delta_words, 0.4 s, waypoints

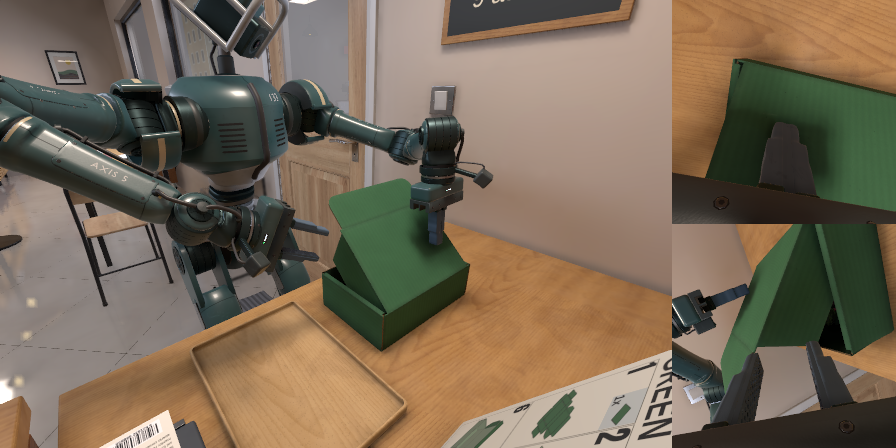R -42 254 502, 78 43 45, -39 90 -19, 40. L 201 289 587, 6 100 -6, -79 1 -62, 0. Base. Camera 1235, -1 40 92, 100 2 0

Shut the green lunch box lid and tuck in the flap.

R left 15 up 20 away 15 tipaway 31 ccw 8 tipright 2 L left 1 near 1 tipaway 0 open 1 B500500500
